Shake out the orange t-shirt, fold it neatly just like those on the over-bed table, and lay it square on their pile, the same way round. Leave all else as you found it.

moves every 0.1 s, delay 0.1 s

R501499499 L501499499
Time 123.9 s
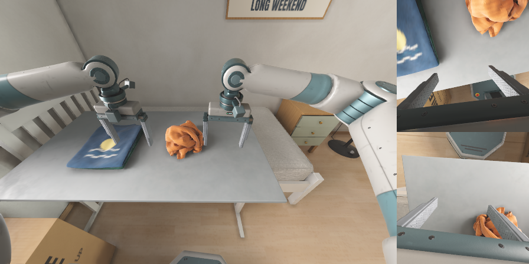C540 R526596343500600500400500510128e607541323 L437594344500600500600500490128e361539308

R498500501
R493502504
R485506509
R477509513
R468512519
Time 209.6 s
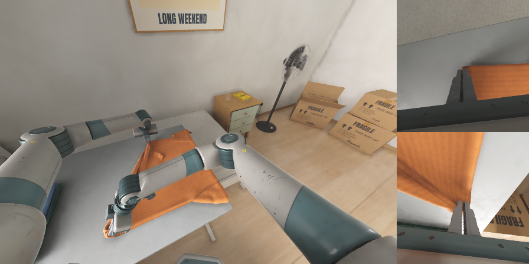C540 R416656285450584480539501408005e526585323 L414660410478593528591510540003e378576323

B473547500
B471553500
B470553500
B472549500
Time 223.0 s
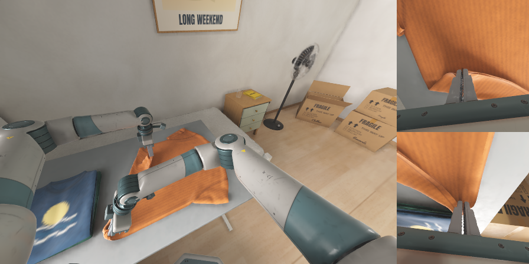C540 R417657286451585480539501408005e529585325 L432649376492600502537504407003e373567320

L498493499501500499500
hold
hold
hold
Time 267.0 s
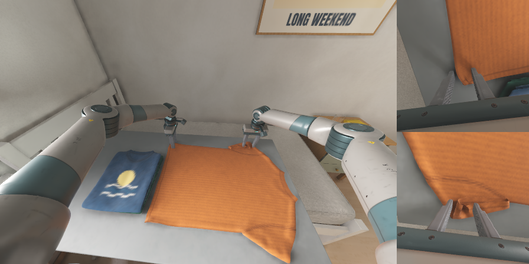C540 R584661402501599510401500510050e614570318 L460664408499600497489497401043e417567342

R500509501 L500503498
R500507501
hold
R500501499
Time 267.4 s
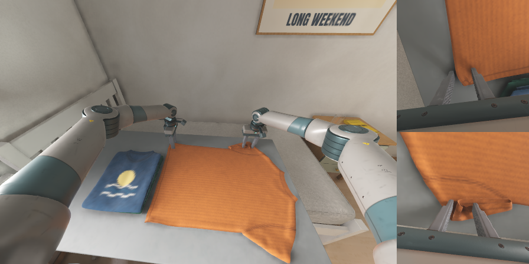C540 R584663402501599510401500510049e613571319 L460665408499600497489497401043e417568342

hold
hold
R500499499500500500494 L500500497500499500493
R501498499500500500487 L499500496500499500487
R502498499 L499500496
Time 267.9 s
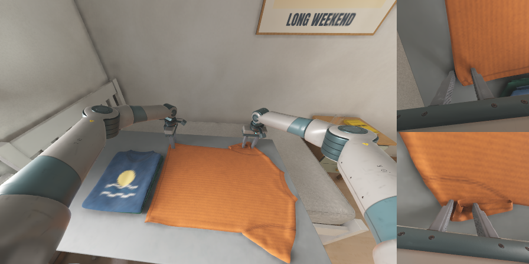C540 R584663402501599510401500510036e613571319 L460665408499600496490496401030e417568342

R502498499500500500490 L499501495500500500493
R502498499500500500490 L499501495
R502498499500500500494 L499501495500500500494
R502499498 L499501495
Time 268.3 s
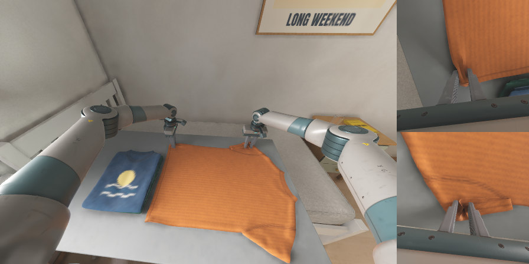C540 R584663402501599510401500510020e613571319 L460665407499600496490496401017e416567342

R502499498500500500493e497498502 L499501495501500500494e500499500
R502499498 L499501494
R502498499500500500495 L499501495500500500497
R502498499 L499501494
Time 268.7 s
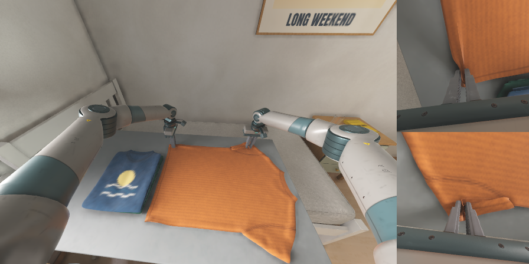C540 R585663402501599510401500510007e613570318 L460665406499600497490497401007e415566342

R502498499500500500495 L499502494500500500495
R502498499 L499501494
L499502494
R501499499
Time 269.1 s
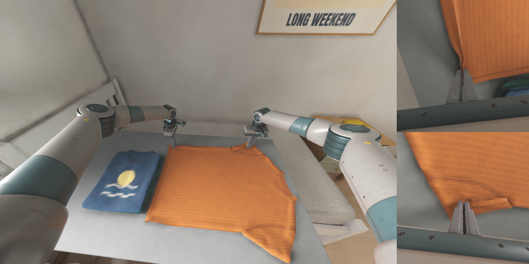C540 R586663402501599510401500510003e614570318 L460665404500600497490497401004e414566341

R501499499
hold
hold
hold
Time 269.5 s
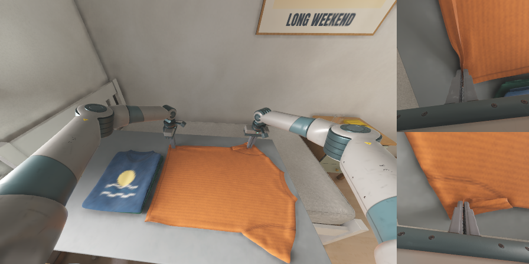C540 R586663402501599510401500510003e614570318 L460665404500600497490497401004e413566341

R499494500501501500500 L499500498
R497488502501502500500 L499498497
R495480504502503500500 L499494497501501500500
R493472505502504500500 L499491496
R491464504502506500500 L499486495503500500500
